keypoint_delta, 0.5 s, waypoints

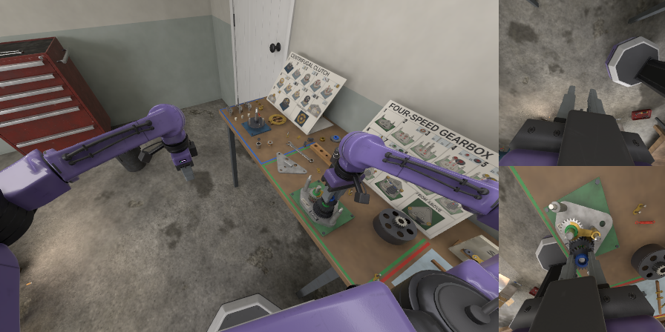R 263 509 316, 0 100 0, 97 0 23, 25. L -203 478 387, 0 100 0, 43 0 -90, 26. Base. Camera 632, 0 75 66, 100 0 0

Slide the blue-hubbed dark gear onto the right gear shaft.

R500521500525499505476499493 L500500500 B500500500
